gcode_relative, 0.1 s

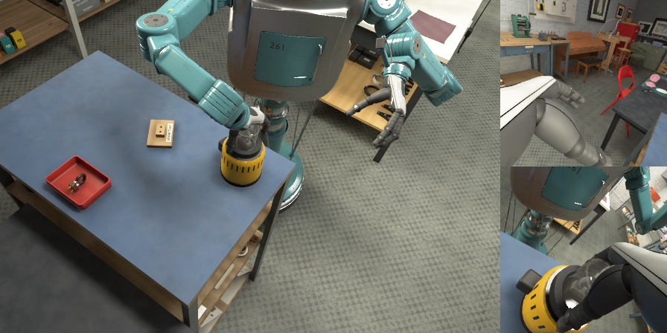R 502 -130 130, 2 -3 -100, -67 74 -3, 81, tips 15 0 126, 21 96 127, 4 95 126. L 500 151 216, 38 -67 -64, -87 -50 0, 90, tips 15 6 124, 21 -99 126, 4 -99 126. Base. Camera 1117 -177 851, -60 7 -80, -2 99 10

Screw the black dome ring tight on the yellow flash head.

T1 G91 G1 X0.0 Y0.0 Z0.0 A-0.2 B-0.1 C-10.7 S65.2
T2 G91 G1 X0.0 Y0.0 Z0.0 A0.0 B0.0 C0.0 S89.8
